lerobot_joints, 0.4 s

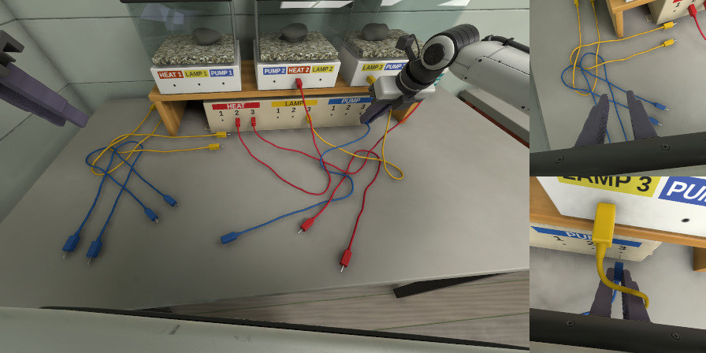R joints 88 41 -84 70 77 -68 21, 688 -284 62, 46 8 -89, 15 -99 -1, 13. L joints 123 80 -89 117 97 -99 37, 417 379 215, 38 0 -93, -1 -100 0, 30. Torso joints 386. Base. Head 4 51. Camera 146 5 414, 63 4 -78, 7 -100 0
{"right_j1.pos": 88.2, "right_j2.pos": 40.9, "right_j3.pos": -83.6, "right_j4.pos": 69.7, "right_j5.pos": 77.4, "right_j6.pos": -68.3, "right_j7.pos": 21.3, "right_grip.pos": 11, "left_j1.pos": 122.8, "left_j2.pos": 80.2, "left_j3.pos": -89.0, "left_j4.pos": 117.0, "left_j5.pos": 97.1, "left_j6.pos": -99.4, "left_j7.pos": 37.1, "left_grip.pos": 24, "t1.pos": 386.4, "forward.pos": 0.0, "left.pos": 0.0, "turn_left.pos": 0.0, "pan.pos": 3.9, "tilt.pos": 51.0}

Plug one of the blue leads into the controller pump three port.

{"right_j1.pos": 87.9, "right_j2.pos": 38.9, "right_j3.pos": -83.3, "right_j4.pos": 66.4, "right_j5.pos": 77.1, "right_j6.pos": -67.2, "right_j7.pos": 19.9, "right_grip.pos": 0, "left_j1.pos": 122.8, "left_j2.pos": 80.2, "left_j3.pos": -89.0, "left_j4.pos": 116.9, "left_j5.pos": 97.0, "left_j6.pos": -99.3, "left_j7.pos": 37.0, "left_grip.pos": 24, "t1.pos": 386.4, "forward.pos": -0.2, "left.pos": 0.0, "turn_left.pos": 0.0, "pan.pos": 4.0, "tilt.pos": 51.0}
